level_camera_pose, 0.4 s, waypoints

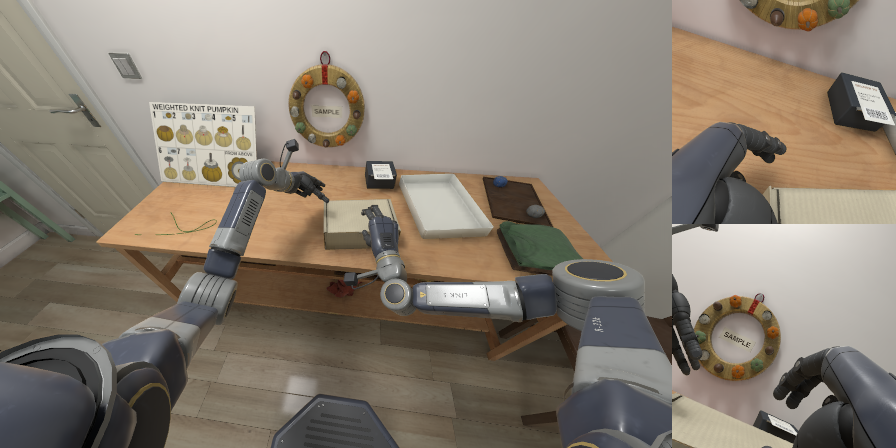R 87 465 453, -20 51 83, 5 -84 53, 42, tips 15 18 124, 23 75 125, 6 76 125, -10 40 66, -21 39 60. L -43 456 587, 79 62 0, 19 -25 -95, 96, tips 14 9 124, 23 -103 125, 6 -103 125, -10 -41 66, -22 -39 59. Base. Camera 1399, 0 72 70, 100 0 0
R522616363480551583505416553042t500500500i500500500m500500500r500500500l500500500 L489614397579562500519475405096t500500500i500500500m500500500r500500500l500500500 B500500500

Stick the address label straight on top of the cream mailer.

R552614391504560580522421558042m500501500 Lt500499500l500500499
